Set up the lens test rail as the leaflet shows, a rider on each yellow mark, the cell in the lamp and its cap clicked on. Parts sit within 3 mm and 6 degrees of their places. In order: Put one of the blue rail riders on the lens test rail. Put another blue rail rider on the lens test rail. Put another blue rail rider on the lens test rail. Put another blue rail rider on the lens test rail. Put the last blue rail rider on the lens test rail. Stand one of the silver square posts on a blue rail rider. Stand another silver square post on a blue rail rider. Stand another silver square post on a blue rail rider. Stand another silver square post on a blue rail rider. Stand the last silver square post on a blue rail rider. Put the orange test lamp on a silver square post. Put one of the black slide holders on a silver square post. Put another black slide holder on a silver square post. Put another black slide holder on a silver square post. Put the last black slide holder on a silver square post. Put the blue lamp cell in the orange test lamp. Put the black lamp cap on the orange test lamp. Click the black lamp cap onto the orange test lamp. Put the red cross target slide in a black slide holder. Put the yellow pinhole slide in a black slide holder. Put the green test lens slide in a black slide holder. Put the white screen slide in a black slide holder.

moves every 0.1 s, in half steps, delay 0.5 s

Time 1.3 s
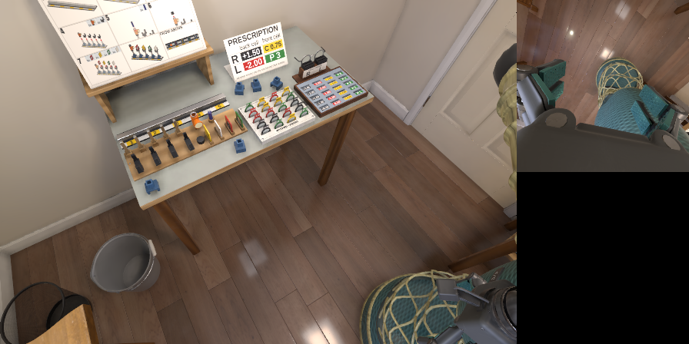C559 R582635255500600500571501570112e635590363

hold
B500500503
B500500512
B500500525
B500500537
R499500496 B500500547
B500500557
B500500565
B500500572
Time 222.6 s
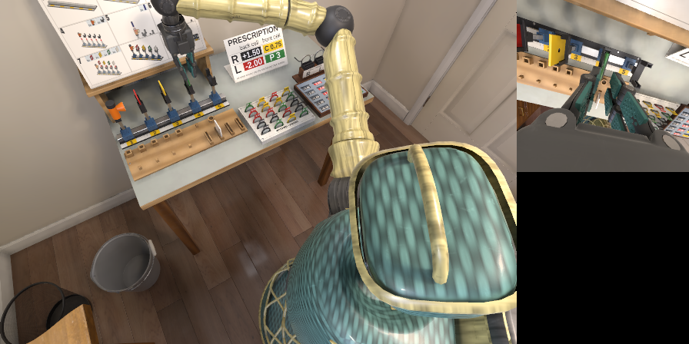C559 R441651440498600501587501550019e559623452

R533578459
R519562475
R507540488
R503520495
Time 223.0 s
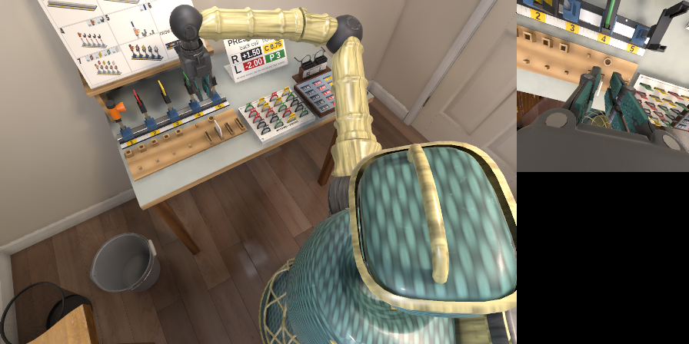C559 R454661424498600501587501550019e568632455

hold
hold
hold
hold
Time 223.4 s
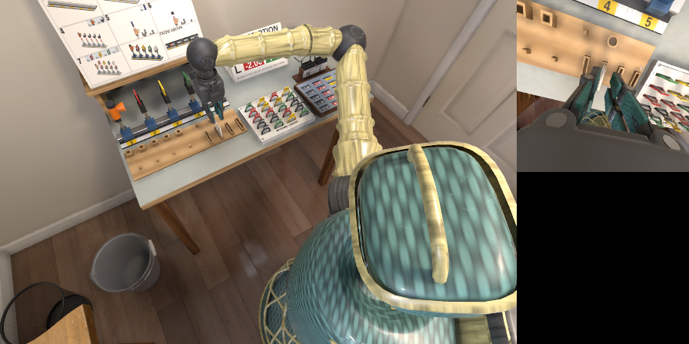C559 R461676415498600501587501550019e573641456

R498510499500502498500
R498522499
R498530499
R500530498
R502522500
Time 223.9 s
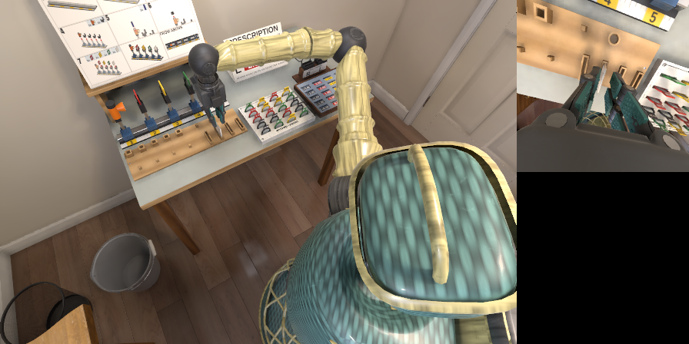C559 R462679415498600500587501550019e574642456

R500510500
R500502498
hold
R500500498500502500481
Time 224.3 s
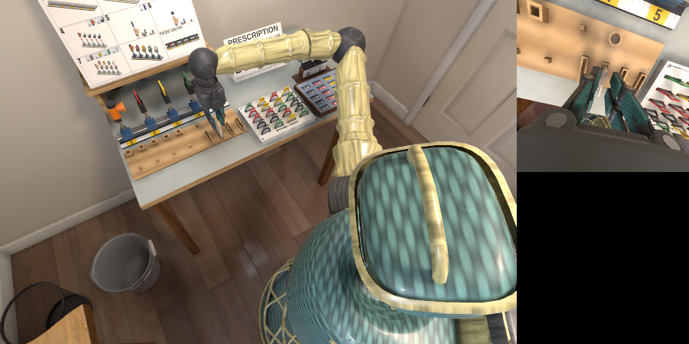C559 R461683414499600500587501549019e573642457

hold
hold
hold
hold
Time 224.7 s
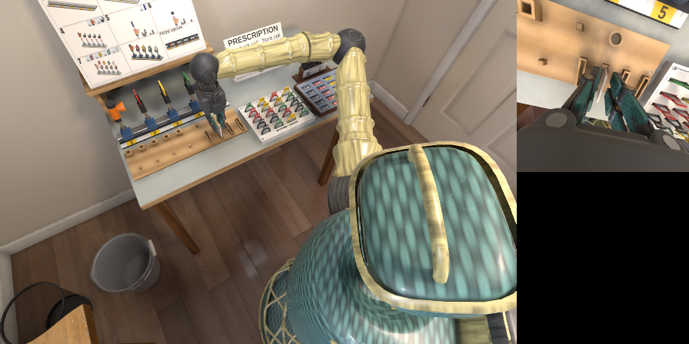C559 R461686415499600500587501549019e574643457

hold
R501486498
R501474498
R500464498
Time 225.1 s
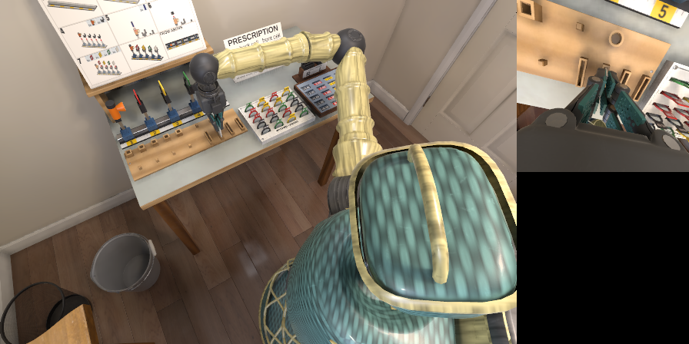C559 R461686415499600500588501548003e574643457

R499458502
R499440513
R496422526
R492418545
R490422562
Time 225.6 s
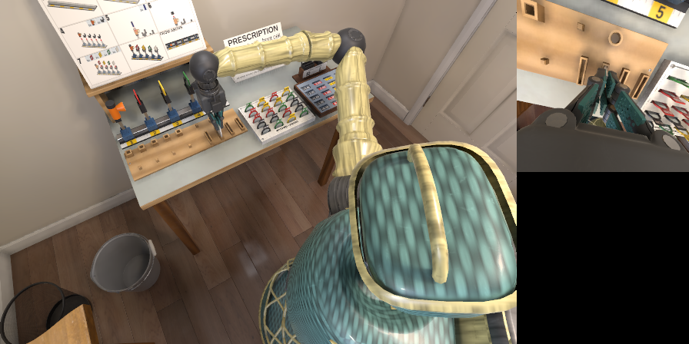C559 R462684414499600500588501548003e574643457

R488430577
R488436585
R486446588
R485452592502498500500
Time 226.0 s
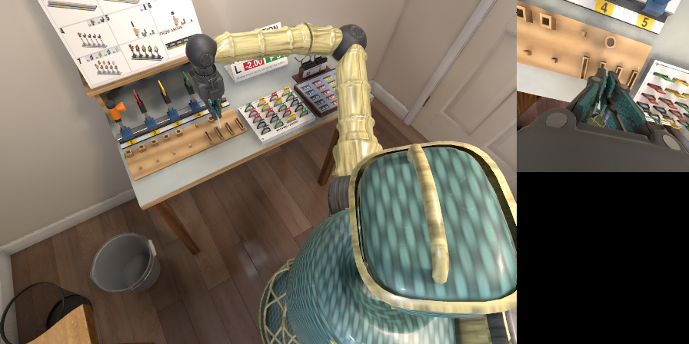C559 R461671417499600500588501548003e573639456

R485464592
R486476586
R490492562
R494506534
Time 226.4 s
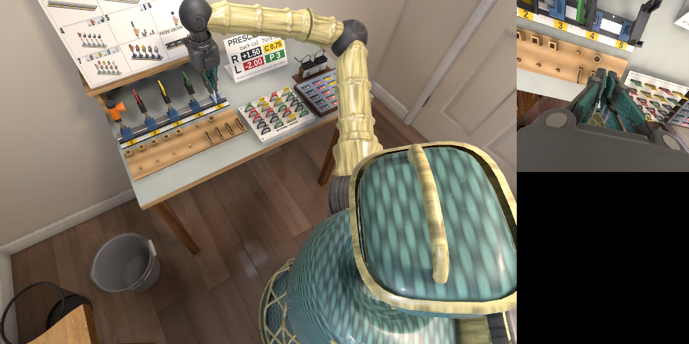C559 R459656433499600499588501548003e572635455

R497510515
hold
hold
hold
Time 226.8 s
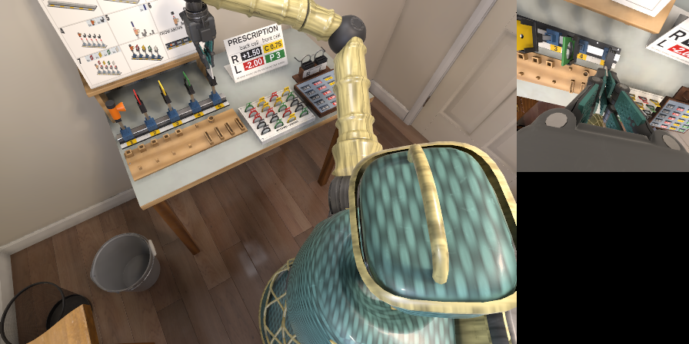C559 R456647453500600499587501549003e569631454

hold
R500506498
R500512498499498502500
R500518498
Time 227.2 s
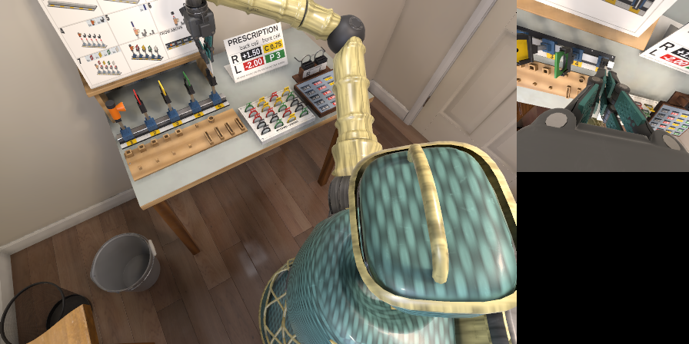C559 R455648458499600500587501549003e569631454

R500520498
R500522498
R500522500
R500524500
R500524500
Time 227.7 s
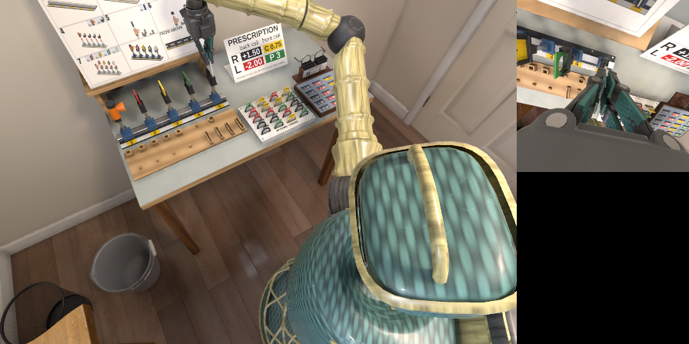C559 R455650458499600499587501549003e569632454

R500518500
R500510498
hold
hold
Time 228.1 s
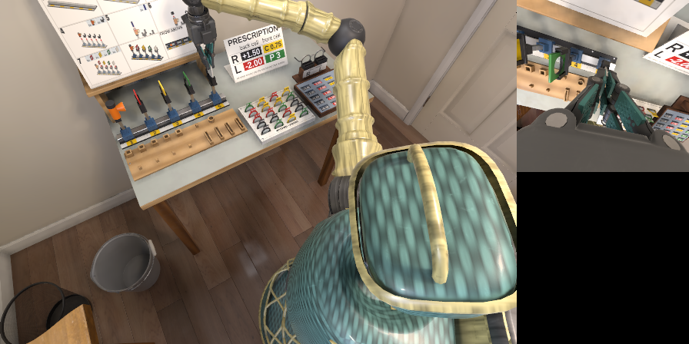C559 R455655458498600499587502550003e570634455

hold
R500500500500500500510
hold
hold
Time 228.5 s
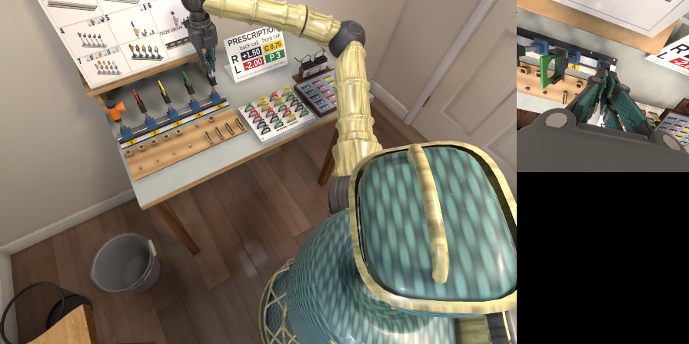C559 R455659458498600499587502550003e571636455

hold
hold
hold
R501486498
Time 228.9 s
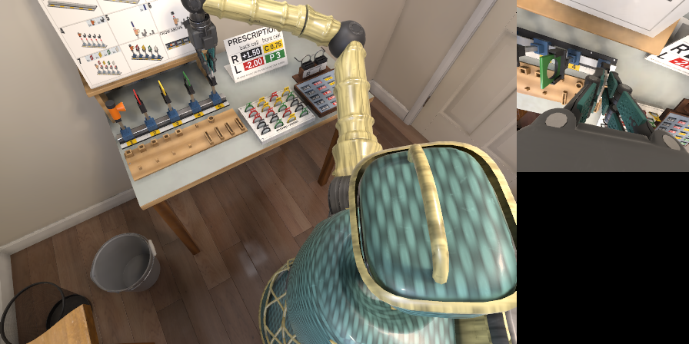C559 R455659458498600499587502550015e571636455

R501476498
R499476496
R501480494502500500530
R513476476
R526470455500500500540
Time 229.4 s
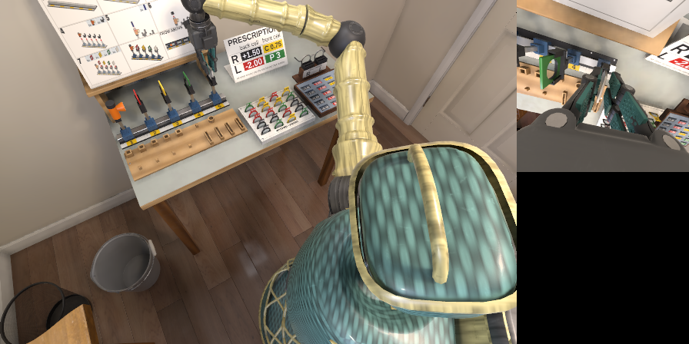C559 R455659458498600499587502550016e571636455

R538466429500500500540
R547466413500500500540
R550470408500500500540
R547476415498500499521
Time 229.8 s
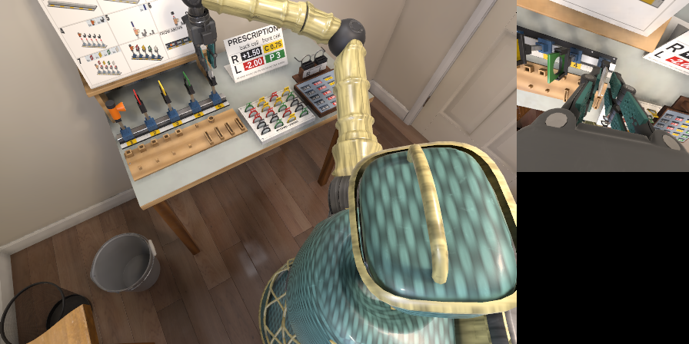C559 R455654457498600500587501550026e570634455

R534484436
R523490458
R511494479
hold
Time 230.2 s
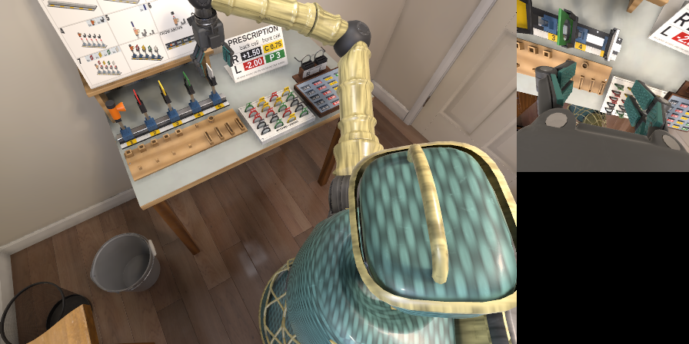C559 R464647442498600500587502550099e575636455

hold
hold
hold
hold
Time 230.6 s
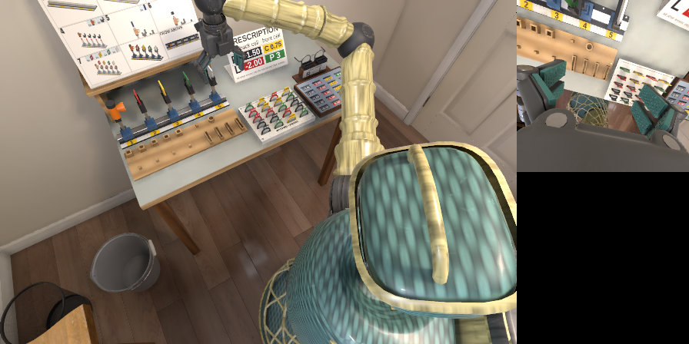C559 R471644430498600500587502550111e578637455

hold
hold
hold
hold
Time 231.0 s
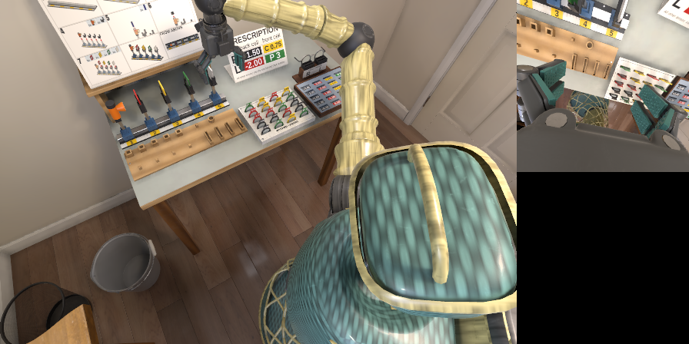C559 R471644430498600499587502550111e578637455

hold
hold
hold
hold
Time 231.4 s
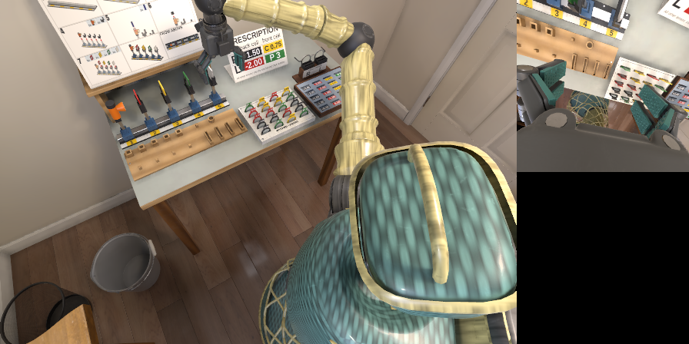C559 R471644430499600499587502550111e578637455

hold
